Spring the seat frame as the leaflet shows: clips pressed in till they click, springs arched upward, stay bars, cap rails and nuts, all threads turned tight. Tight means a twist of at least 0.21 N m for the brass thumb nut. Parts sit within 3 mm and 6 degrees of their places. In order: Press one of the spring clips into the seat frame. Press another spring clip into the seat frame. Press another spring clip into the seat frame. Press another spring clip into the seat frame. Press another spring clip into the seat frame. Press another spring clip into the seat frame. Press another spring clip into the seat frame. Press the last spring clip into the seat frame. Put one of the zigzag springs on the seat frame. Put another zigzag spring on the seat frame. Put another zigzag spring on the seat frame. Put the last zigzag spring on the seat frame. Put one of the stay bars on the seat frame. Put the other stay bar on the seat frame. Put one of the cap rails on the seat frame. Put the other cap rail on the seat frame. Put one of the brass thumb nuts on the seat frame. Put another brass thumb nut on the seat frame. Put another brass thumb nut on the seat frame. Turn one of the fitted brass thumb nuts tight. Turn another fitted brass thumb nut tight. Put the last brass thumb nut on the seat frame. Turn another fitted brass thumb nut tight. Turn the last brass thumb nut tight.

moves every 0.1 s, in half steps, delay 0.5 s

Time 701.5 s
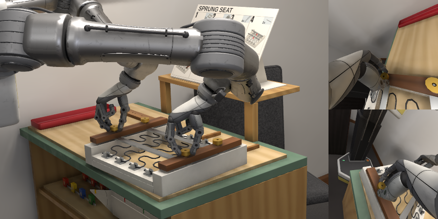C515 R506619590500600499409501540019t516532633i526567635m506567635r489547560e520540505 L454620651500600499592499460018t516468634i526434635m506432635r489454560e420521682

Rm500501500 Li500499500m500499500
Rt500498500i500502500m500502500 Lt500503500i500497500m500497500
Ri500502500m500502500 Lt499504500i500496500m500495500
Ri500502500 Li500496500m500497500
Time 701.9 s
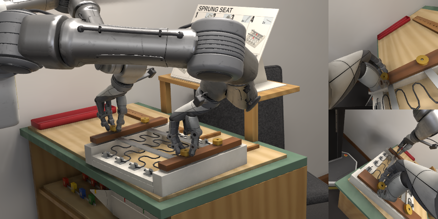C515 R506619590499600500425499566022t515531634i526569635m506569635r489546560e519539497 L454619651500600500575500434022t515470634i526433635m506431635r489454560e421519681

Lt500501500r500501502
R496498501500492500500i500501500m500502500r500499504 L496498501500492500500r500501506
R496498499498454499500i500501500r500499506 L496498501501454498500t500499500i499499500m501499500r500503507
R496496499498412499500i500501500m501502500r500499507 L498496501501414498500r500502507e491510510
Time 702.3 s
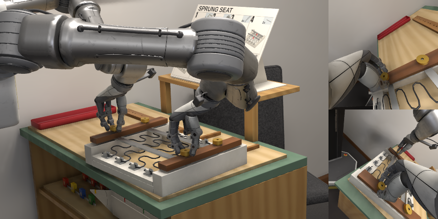C515 R506619590500600500425500566026t515529634i526571635m506571635r489546560e519539497 L454619651500600500576500435027t515472634i527430635m506428635r489454560e421519681

R497496503500392500500t500499500i500501500r500499506 L499498504498392499500r500501505
R496496505500386500500r500499505e505500614 L497498503498388501500r500500504e475510522
R496496501499386498500 L496498501498386499500
R496494499499386498500t500499501 L496496499498386499500
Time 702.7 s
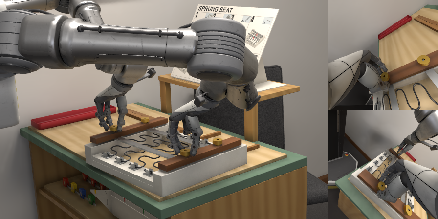C515 R506619590500600500417500556028t515529634i526572635m506573635r489545563e519540500 L453619651500600501584500445030t515473634i526427635m506427635r489455565e421520681

R494496498496386499500r500500501 L494496498498386499500e442506542
R496496501496386499500 L496498501498388499500
R498498501497386497500 L498498499498386499500e430494541
R498498499499386498500 L496500499498386499500e425484537
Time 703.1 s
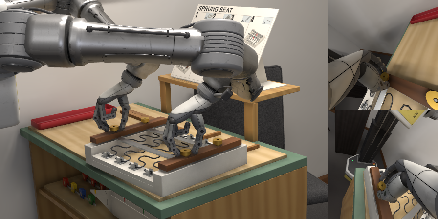C515 R506619590500600501402500479029t515528634i526573635m507574635r489544570e521540520 L454619651501600501598499521030t515473634i526427635m507426635r489457571e415522686

R497498497499386498500 L498500499499386498500
R499498498499394498500 L498500499499394498500e433468523
R499498498498432499500 L496498499498432499500
R499500498498474499500 L499496498
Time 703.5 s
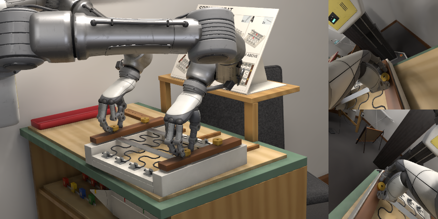C515 R506619590500600501449501414030t515527634i526573635m507574635r489544571e519537537 L453619651500600501551499586030t515473634i526426635m507426635r489457571e402521695

hold
Rt501503500i500499500m500499500 Lt500498500i500501500m500502500
Rt501506500i500496500m500495500 Lt501494500i500505500m500505500
Rt501506500
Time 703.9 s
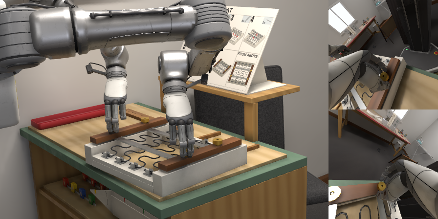C515 R506619590500600500515501401030t515527634i526573635m507574635r489544571e517530543 L453619651500600500484500599030t515473634i526426635m507426635r489457571e389514699

Rt501505500i500495500m500495500 Lt501495500i500505500m500505500
Rt500500499i500495500m500499500 Lt500501500i500505500m500501500
Ri500495500 Lt500495498i500502499m500502499
Rt501509498i499498499m500496499 Lt501487496i499505498m500505497r500500498
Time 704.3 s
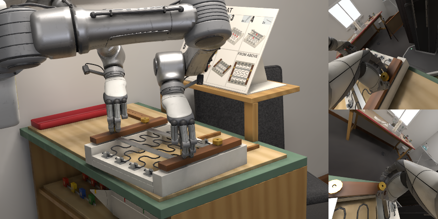C515 R506619590500600500517500401026t515530634i526572635m507572635r489544571e517530544 L454620651500600500483500599027t515471634i526428635m507428635r489457571e389514699

Rt502518496i499496498m499493497r500500497 Lt502484495i499505498m500506497r500500497
R498498499500508500500t502518496 L499498498501506498500t501485496r500500497
R499498498500546500500t501516495i499495498r500500497 L497498497501544498500t501486496i499506498r500500497e524528496
R499498496500586500500t501515496i499494498m500492497r500500497 L497498497500586500500t501487496r500500497
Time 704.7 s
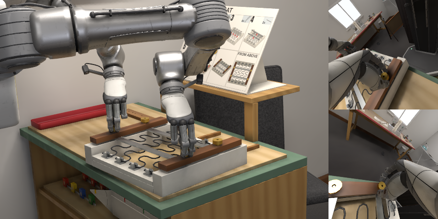C515 R506619590500600500517500401022t515530634i526568636m507570636r489544571e517530544 L453619651500600500483500599022t515469635i526432636m507430636r489457571e389514699

R499498496500608500500t501515496i498493498r500500497 L499498498501608502500t501487496m500506498r500500497e576546474
R499498496502612501500t501517495i498492498m500491497r500500497 L499498498502612501500t501485496m500507498r500499497e586528462
R497498497502614501500t501519493i498491497m500490496r500501497e511530447 L497498495502614501500t501483495i498507498m500508497r500499497
R497498497502614501500t501520493r500501497 L497498497502614501500t501481494i498508498m500509497r500499497
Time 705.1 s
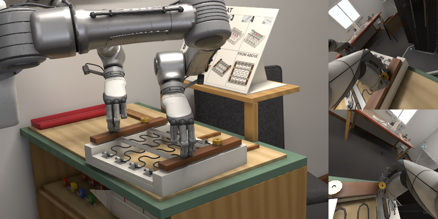C515 R506619590500600500504500400020t516533634i526569635m506570635r489544568e517532543 L453620651501600500495500600020t516467634i526432635m507431635r489457568e390516699

R496498499502614501500t501520493r500501497 L497498497502614501500t502480494r500499497e571508454
R496498499502612501500t501520494r500501497 L497498497502614501500t502480494
R496498499502614501500t501520494 L497498497502614501500t502480494m500507497r500499499e554492457
R498496499502612501500t501520494r500501499 L496498499502612501500t501480494r500499499
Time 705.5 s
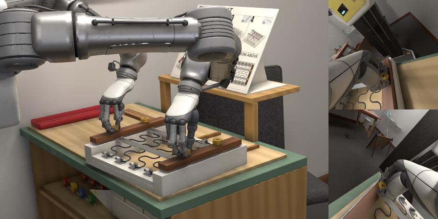C515 R506619590500600500432500427019t516533634i526568635m507569635r489544565e519538534 L454620651501600500568500573019t516467634i526433635m507431635r489456564e405522693

R498496501502614501500t501520494r500501499 L496498499504614501500t501480494
R498496501502606501500t501515495i499494498m500493497 L496498499502606499500t501485496i499506498m500506498e520488481
R498496501502566501500t500505499i500498500m500497500 L494498498501568498500t500495499i500502500m500502500
R498496501502524501500t500499500i499500500m499500500r500499501 Lt500501500i499500500m500501500r500501501
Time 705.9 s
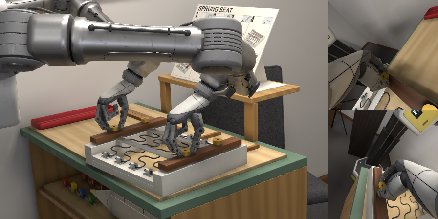C515 R506620590501600499400501501019t516533634i526568635m507569635r489545561e521541515 L454620651501600499600499500019t516467634i525433635m507432635r489455561e417522685

R497498503502504501500i499500500m500500499 Lt500501500i499500500m500499500
Rt500499500i500501500m500501500 L496498501500500500500t500501500i500499500
Rm500502500 Lm500498500
Rt500498499i500503499m500503500 Lt500502500i500497500m500497500
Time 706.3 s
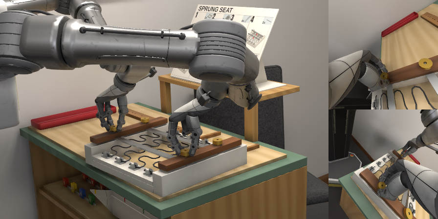C515 R506619590500600499424501564020t516533634i526569635m507570635r489546560e519539498 L454619651500600500577500436020t516467634i526432635m507431635r489454560e421520681

Rt500498499i500504499 Lt500502499i500497499
Lt500502499
Rt500498500i500501500m500501500r500499503 Lt500501500i500498500m500499500r500501503
Ri500500501r500499506 Lm500499500r500501506
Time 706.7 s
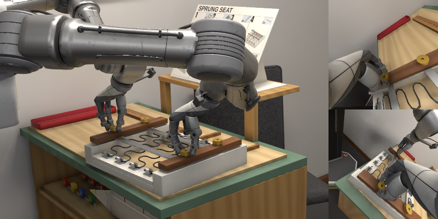C515 R506619590500600500425500566024t515530635i526570635m507571635r489545561e519540497 L454619651500600500576500434024t515470634i526431636m507430635r489455561e421520681

Rr500499506 Lm500499500r500502507
Rr500499506 Lm500499500r500501506
Rr500499505 Lr500500504
Lr500500503
